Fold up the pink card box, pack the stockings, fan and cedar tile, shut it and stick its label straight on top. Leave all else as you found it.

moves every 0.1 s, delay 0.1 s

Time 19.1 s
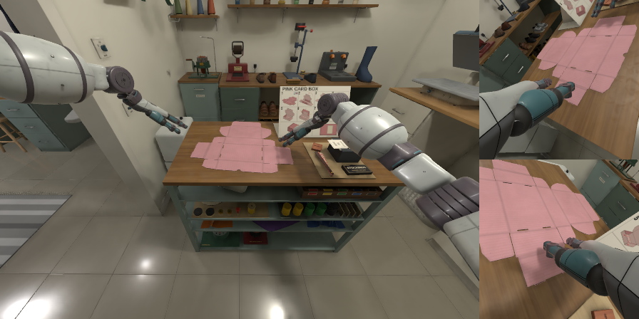C540 R578622413514596478446527580058t589608607i547681615m508692624e624579301 L412599407486597483440478423059t589392607i546319615m508306620e368507296 E500540

L516540537499507501500
L516540536499506501500
R500499500 L513532529499505501500
L509523520500504501500
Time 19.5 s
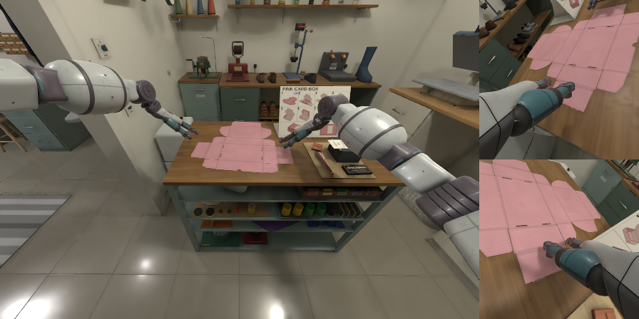C540 R578622413515596478446526580058t589608607i547681615m508692624e624578301 L418614421483597481434475429059t589392607i546319615m508306620e382521311 E500540

L507515514501503501500
L506514513501503501500e511524509
L507513514500503500500e508541509
L504514511e502545504
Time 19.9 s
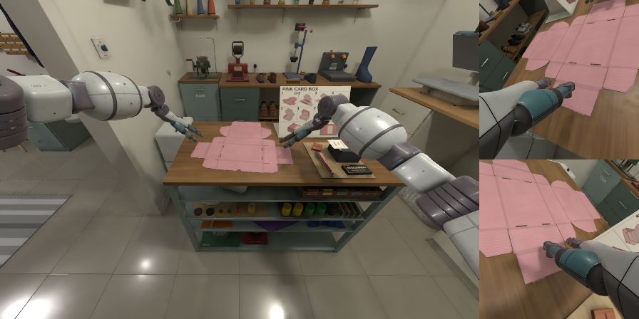C540 R578622414515597479446526580058t589608607i547681615m508692624e624579302 L421619427482597482431475432059t589392607i546319615m508306620e387527315 E500540

L501510507e501528502
L499504502500500501500e500510500
hold
hold
